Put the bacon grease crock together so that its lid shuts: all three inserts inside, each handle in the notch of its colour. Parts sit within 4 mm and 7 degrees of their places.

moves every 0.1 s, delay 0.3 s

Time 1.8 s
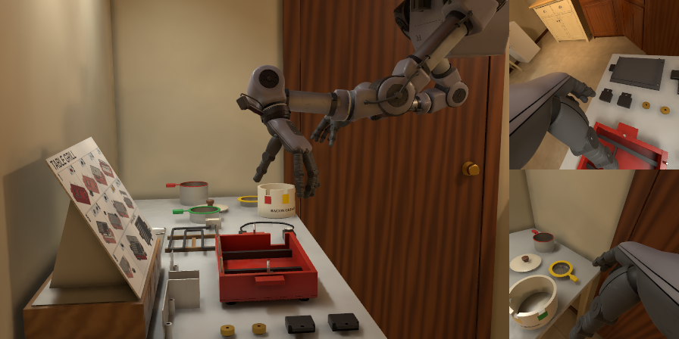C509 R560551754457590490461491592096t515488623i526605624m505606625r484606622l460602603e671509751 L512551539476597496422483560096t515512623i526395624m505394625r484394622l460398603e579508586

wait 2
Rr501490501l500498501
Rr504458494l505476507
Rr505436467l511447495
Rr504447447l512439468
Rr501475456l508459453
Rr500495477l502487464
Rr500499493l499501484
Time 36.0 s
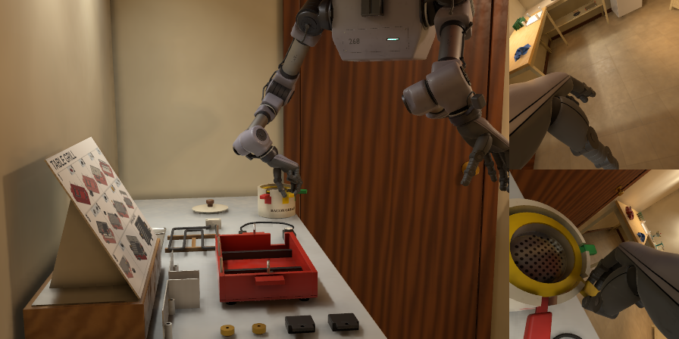C509 R527593725514596478588498547019t515529625i522562626m505563625r488543556l472540551e523507784 L619551534489597478405483473096t515512623i526395624m505394625r484394622l460398603e622508616

Rt500495500i501508500m500507500r500499503l500499502
Rt500493500m500508500r500499505l500499504
Rt500496500m500505500r500499505l500499504
Ri500501499m500501500r500499505l500499505
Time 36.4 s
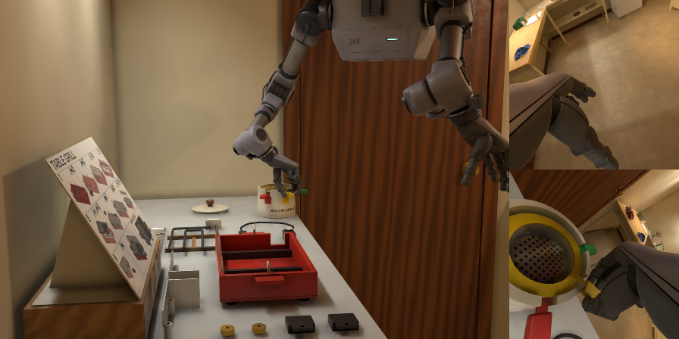C509 R527593725514596478588498547023t515527624i522565626m505565625r488543556l472540551e523507784 L619551534489597478405483473096t515512623i526395624m505394625r484394622l460398603e622508616

Rr500499504l500499504
Rt500501500r500498504l500499504
Rl500499502
Rr500499502
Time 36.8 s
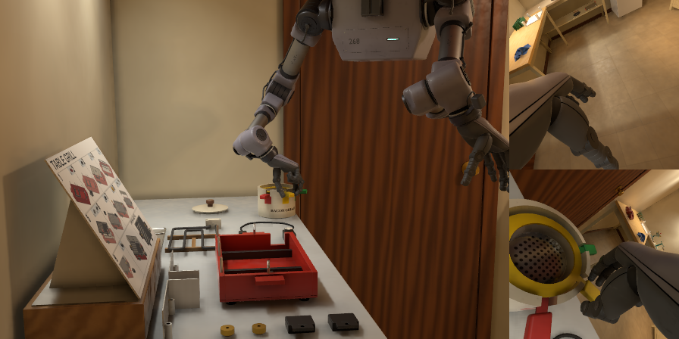C509 R527593725514596478588498547034t515522624i523571625m505571625r488542562l473539556e523507784 L619551534489597478405483473096t515512623i526395624m505394625r484394622l460398603e622508616

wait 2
R500493499t500496500i500504500m500504500
R499486497499501500500t500493500i501507500m500507500
R496477491496503499500t500493500i501507500m500507500
R492474483493507498500m500505500
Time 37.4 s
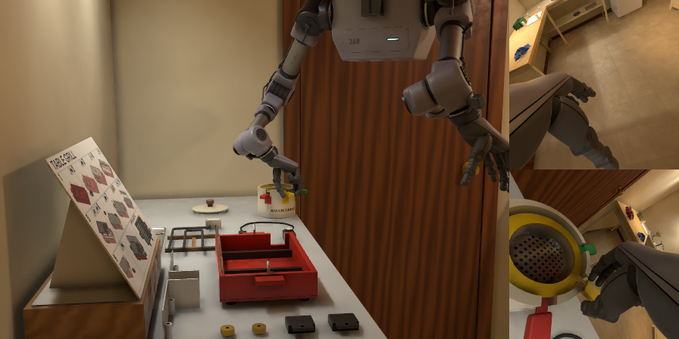C509 R527593725514596478588498547032t515523624i523570625m505570625r489540566l473538559e523507784 L619551534489597478405483473096t515512623i526395624m505394625r484394622l460398603e622508616

R484480472487513497500
R475493463483519497500
R467500457481523498500
R463503455481523500500
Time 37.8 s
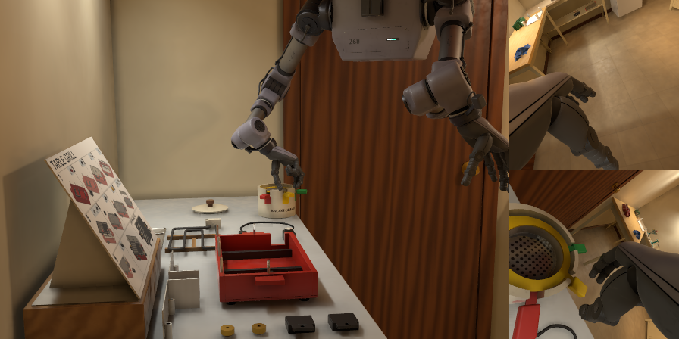C509 R526584721514595472590499543046t515516624i523578625m505578625r489540566l473538559e518503786 L619551534489597478405483473096t515512623i526395624m505394625r484394622l460398603e622508616

R462504455481523501500
R462504455482523501500
R461505454483525502500
R463505456484524502500
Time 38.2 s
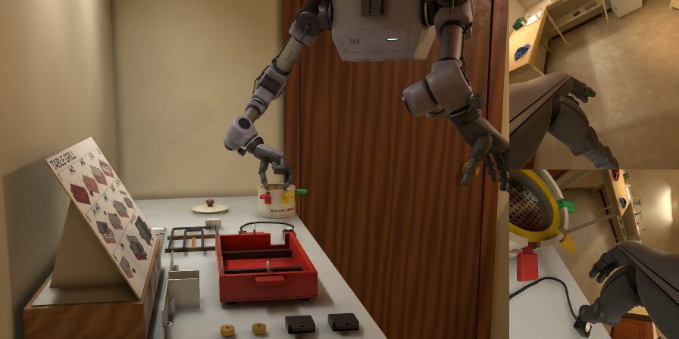C509 R513582704506585448599503515047t515516624i523578625m505579625r489540566l473538559e514503785 L619551534489597478405483473096t515512623i526395624m505394625r484394622l460398603e622508616

R467504461486522502500
R471504466489519501500
R480503476492513501500
R487502484495509501500
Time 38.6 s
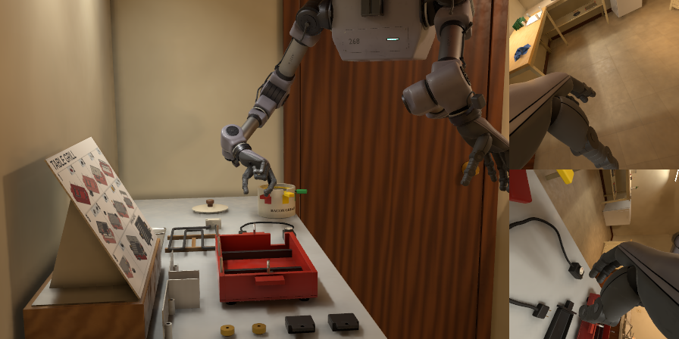C509 R499583687487573432599504486048t515516624i523578625m505579625r489540566l473538559e518510778 L619551534489597478405483473096t515512623i526395624m505394625r484394622l460398603e622508616

R494501493
R497500497499502500500
hold
R500500500
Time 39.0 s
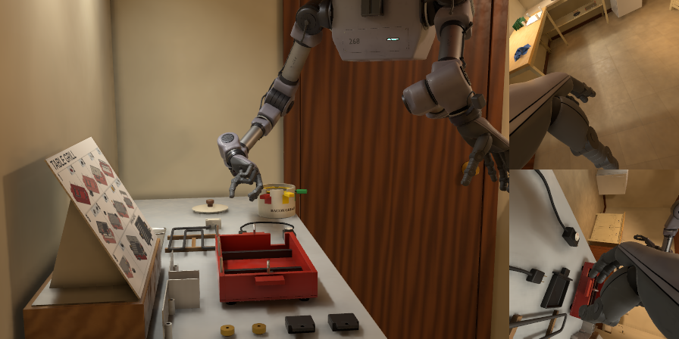C509 R488584674470562427593501462048t515516624i523578625m505579625r489540566l473538559e522516771 L619551534489597478405483473096t515512623i526395624m505394625r484394622l460398603e622508616

B500500499
B501500494
B502499483
B504497470
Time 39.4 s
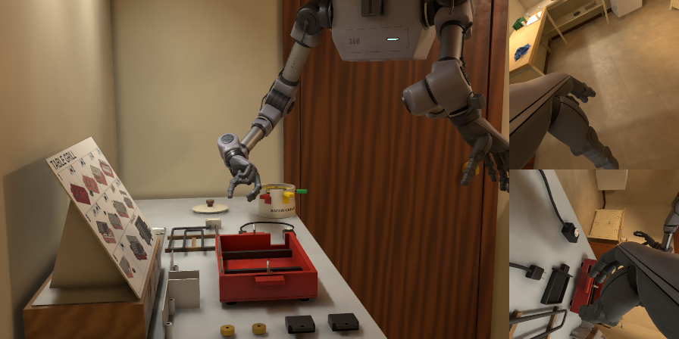C509 R487584673469561427592501461048t515516624i523578625m505579625r489540566l473538559e522517770 L619551534489597478405483473096t515512623i526395624m505394625r484394622l460398603e622508616

B506495458
B508494447
R500500500 B509494438
B510493430
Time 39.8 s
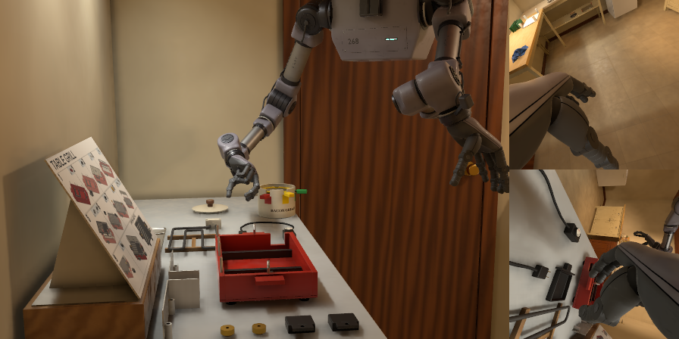C509 R485584678465561429590500457048t515516624i523578625m505579625r489540566l473538559e524517774 L611551533488597479404483477096t515512623i526395624m505394625r484394622l460398603e617508615

B511492423
B511492419
B511492417
B511492418
